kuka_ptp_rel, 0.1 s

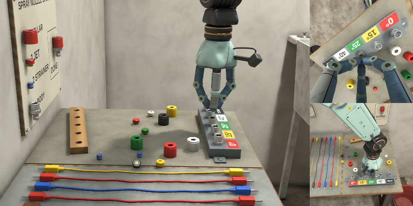R joints 44 25 121 12 28 -92, 275 -291 76, 0 0 -100, 80 60 0, 6, tips 0 -11 146, 10 6 146, -9 5 146. Torso joints 272. Camera 229 575 373, 19 -92 -33, -98 -21 2

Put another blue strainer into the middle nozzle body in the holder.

PTP_REL {A1 -0.01, A2 0.46, A3 -0.10, A4 0.12, A5 -0.34, A6 -0.13}
GRIP(0.0)
